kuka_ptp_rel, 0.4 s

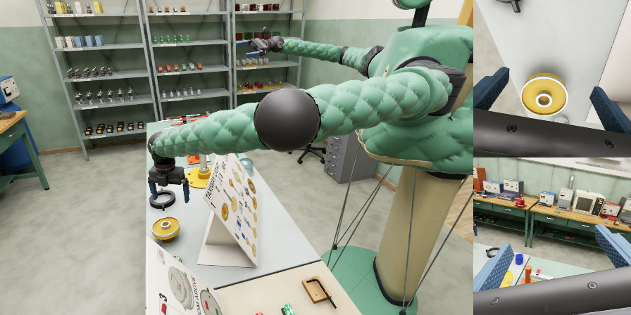R joints 18 86 -8 124 -83 14 -26, 721 -413 1330, 81 58 -7, 56 -74 37, 110. L joints 96 47 -117 86 -84 67 -53, 864 358 909, 0 -1 -100, -100 0 0, 110. Torso joints 736. Base. Camera 479 1086 1474, 17 -87 -46, -98 -18 -2

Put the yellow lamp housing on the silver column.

R: PTP_REL {A1 -0.19, A2 0.07, A3 0.11, A4 -0.06, A5 0.31, A6 -0.11, A7 -0.28}
L: PTP_REL {A1 -2.19, A2 2.28, A3 -0.39, A4 -3.18, A5 -0.18, A6 -1.99, A7 18.42}
L: GRIP(110.0)
